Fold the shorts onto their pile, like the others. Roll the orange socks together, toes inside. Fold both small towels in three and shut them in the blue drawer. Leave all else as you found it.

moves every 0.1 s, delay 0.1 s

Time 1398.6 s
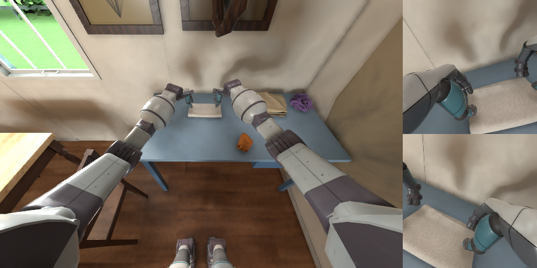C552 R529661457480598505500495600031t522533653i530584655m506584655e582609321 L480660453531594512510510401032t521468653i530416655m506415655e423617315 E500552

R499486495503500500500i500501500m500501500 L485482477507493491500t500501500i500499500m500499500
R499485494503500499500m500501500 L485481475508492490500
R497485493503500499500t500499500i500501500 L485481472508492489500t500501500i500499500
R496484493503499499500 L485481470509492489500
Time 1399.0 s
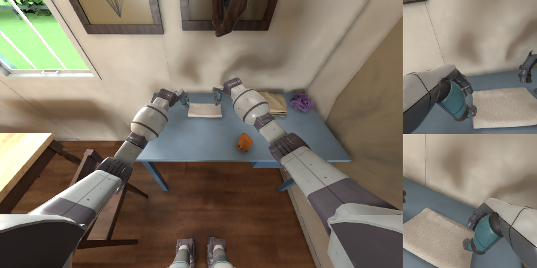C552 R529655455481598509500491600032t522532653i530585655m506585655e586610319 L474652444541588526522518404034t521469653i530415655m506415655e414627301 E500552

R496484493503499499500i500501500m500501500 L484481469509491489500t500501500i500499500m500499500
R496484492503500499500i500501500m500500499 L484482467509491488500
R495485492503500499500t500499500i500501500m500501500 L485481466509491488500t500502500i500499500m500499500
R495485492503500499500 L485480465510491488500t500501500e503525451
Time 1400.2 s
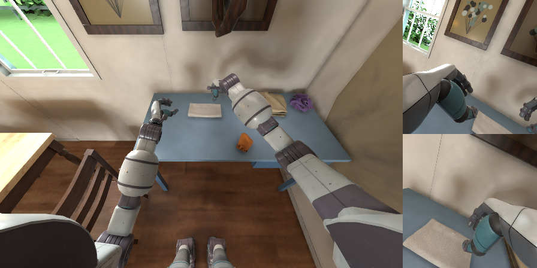C552 R522638446485596523499476597039t521528653i530588655m506588654e592615313 L457627403554543573568530433040t521472653i530412655m506412655e423655243 E500552

R490491491504500499500t500499500i500501500m500501500 L490486461510491488500t500501501i500499500m500499500e522506452
R491492492503500499500 L492487461510491488500t500501500e527504453
R491495491503500499500t500499500i500501500m500501500 L493489462510491489500i500499500m500499500e539503454
R490494493503500499500m500501500 L493490464509491490500e552501456
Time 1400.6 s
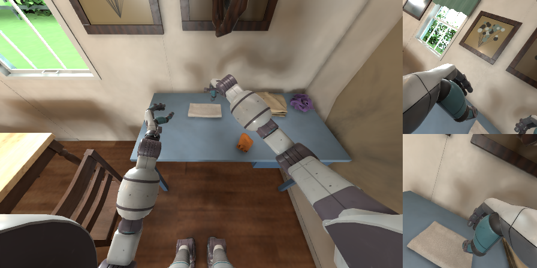C552 R518634442486595528498472596040t521528653i530589655m506588654e593616311 L453621387550524583579526445042t521473654i530411655m506411655e430657224 E500552

R493495495 L495492474507493492500t500501500e538499470
Le509499486
R499503499 Le484499498
Le474499503
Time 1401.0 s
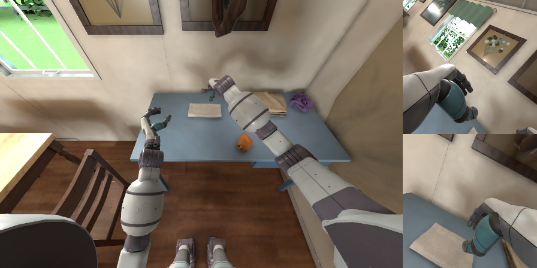C552 R516633440487595530498470595041t521527653i530589655m506589654e592617310 L451618379545513588585523453044t521474653i530410655m506410655e442657212 E500552

R499499501 Le470497503
L500501499e468496503
Le466495505
Le465495506
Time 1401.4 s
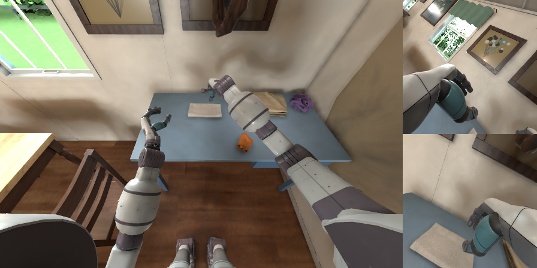C552 R516632441487594530498470595041t521527653i530589655m506589654e592617310 L451617379545513588586523453044t521474653i530410655m506410655e431657213 E500552

Le464494507
Le464492508
R497497499501499499500t500499500 L498497491502498498500i500499500e482495496
R494497495502499499500 L496494478504496495500i499500500e508499478
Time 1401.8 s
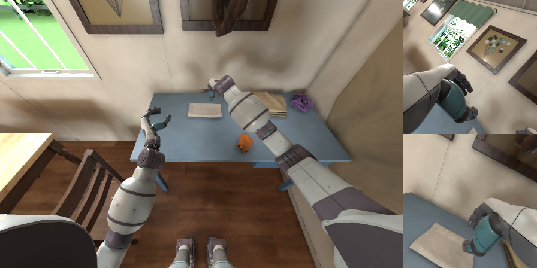C552 R516633440487595530498470595041t521527653i530589655m506589654e593617310 L451618378545513588586523453044t521474653i530410655m506410655e418654215 E500552

R492499492502500499500i500501500m500501500 L496494470506494492500t500501500i500499500m500499500e532503464
R493494492503500500500 L496490470507494492500e536502466
R493495494503500500500 L497492473507494493500e527499471
R493502495 L496496477505495494500e523498474
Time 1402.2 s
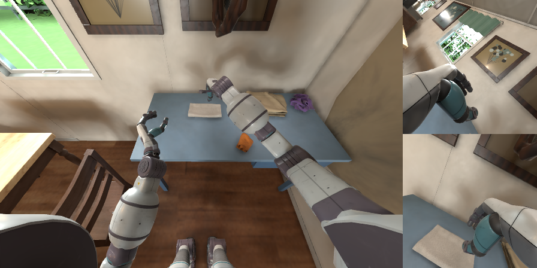C552 R513631438488594533497466594043t521527653i530590655m506590655e592618310 L449614368539502592591517462045t521475653i530409655m506409655e425654205 E500552

R493498498501500499500 L497496485504496495500e519499483
hold
hold
L501499501
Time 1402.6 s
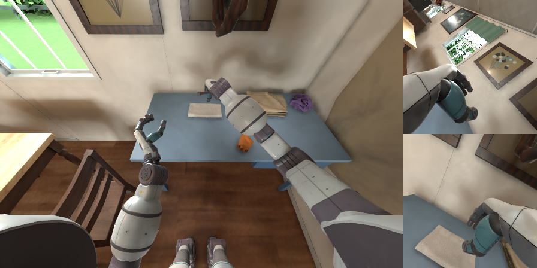C552 R511631436489593534497466594043t521527653i530590655m506590655e591619308 L448613362534496594593514467046t521475653i530409655m506409655e431653197 E500552

hold
hold
hold
R500501501 L500499501
L500499502
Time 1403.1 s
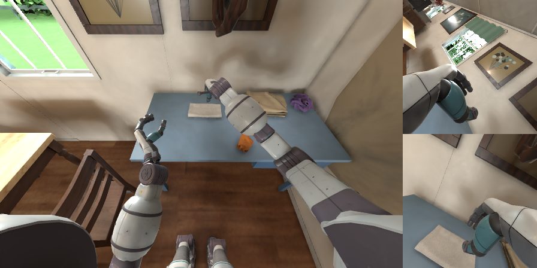C552 R511631437489593534497465594043t521527653i530590655m506590655e591619308 L448612362534496594593514467046t521475653i530409655m506409655e432653197 E500552

R500501501
hold
hold
hold
B501498498
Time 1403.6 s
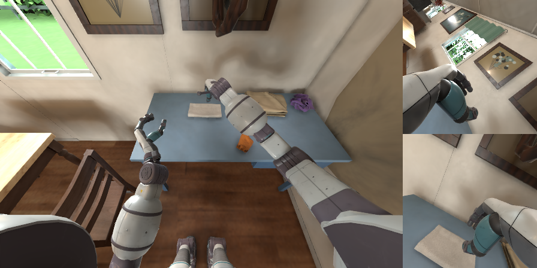C552 R511631437489593534497465594043t521527653i530590655m506590655e591619308 L448612363534496594593514467046t521475653i530409655m506409655e431654197 E500552

B503495495
B505490491
B508486487
B511481483
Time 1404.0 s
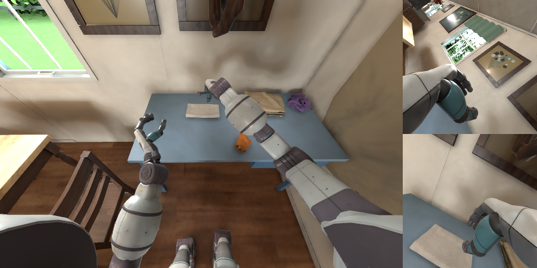C552 R511631437489593534497465594043t521527653i530590655m506590655e592619309 L448612363534496594593514466046t521475653i530409655m506409655e432654198 E500552

B513477479
L501500501 B515473476
B516470472
B518467469
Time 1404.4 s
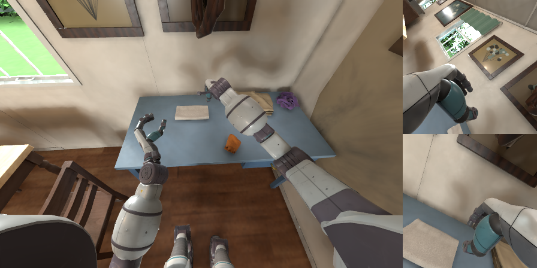C552 R511631437489593534497465594043t521527653i530590655m506590655e589619308 L448612363534496594593514467046t521475653i530409655m506409655e430654196 E500552

B519464467
B520461466
B521460464
B522459462
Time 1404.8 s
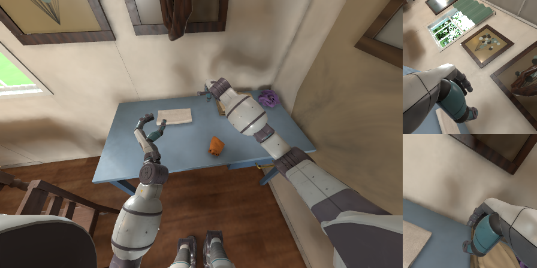C552 R511631437489593534497465594043t521527653i530590655m506590655e588619308 L448612363534496594593514467046t521475653i530409655m506409655e430654195 E500552

R501500500 B522458461
B522458461
B522458462
B522459463
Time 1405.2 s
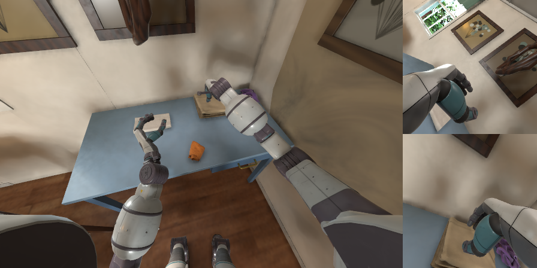C552 R511631437489593534497466594043t521527653i530590655m506590655e588619308 L448612363534496594593514467046t521475653i530409655m506409655e430654195 E500552

B521460464
B520463466
B519465468
B517468471
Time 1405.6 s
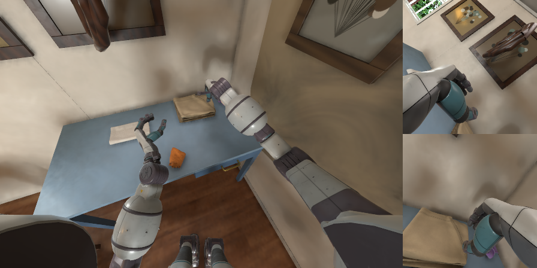C552 R511631437488593534497466594043t521527653i530590655m506590655e588619308 L448612362534496594593514467046t521475653i530409655m506409655e430654195 E500552

B515471474
B514475477
B512479480
B509483484
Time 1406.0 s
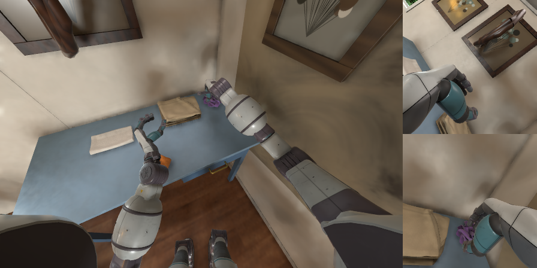C552 R511631437488593534497465594043t521527653i530590655m506590655e589619308 L448612363534496594593514467046t521475653i530409655m506409655e430654196 E500552

B507487488
B505492493
hold
hold
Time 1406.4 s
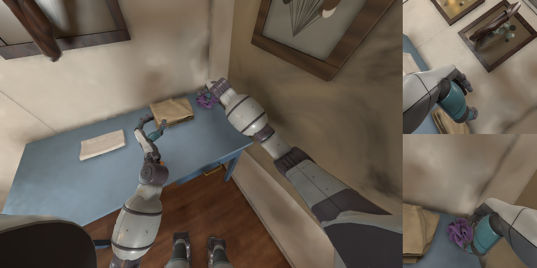C552 R511631437488593534497465594043t521527653i530590655m506590655e590619308 L448612363534496594593514467046t521475653i530409655m506409655e431654197 E500552

hold
hold
hold
hold
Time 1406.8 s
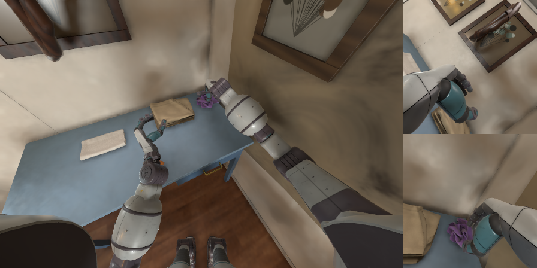C552 R511631437489593534497465594043t521527653i530590655m506590655e592619309 L448612363534496594593514467046t521475653i530409655m506409655e432654198 E500552

hold
hold
hold
B501502500
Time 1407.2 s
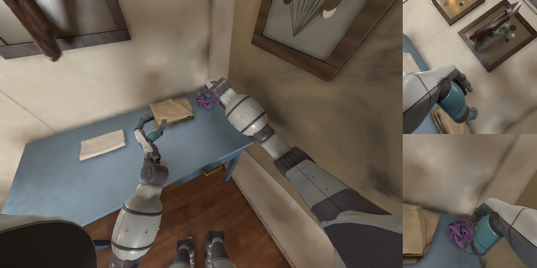C552 R511631437489593534497465594043t521527653i530590655m506590655e591619308 L448612362534496594593514467046t521475653i530409655m506409655e431654197 E500552

B505508500
B510516500
B516524500
B520529500
